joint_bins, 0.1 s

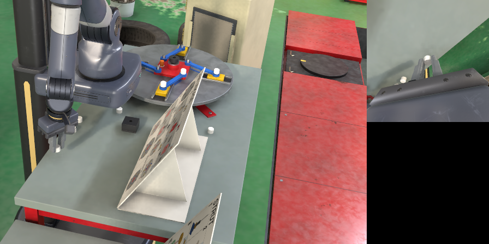R joints 92 48 117 -22 19 -40, 20 -292 49, -12 7 -99, -51 -86 0, 20. Torso joints 585. Base. Camera 546 -1459 1011, -11 82 -56, 98 19 9

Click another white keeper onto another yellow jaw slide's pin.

128 126 128 130 130 126 0 128 128 128 128
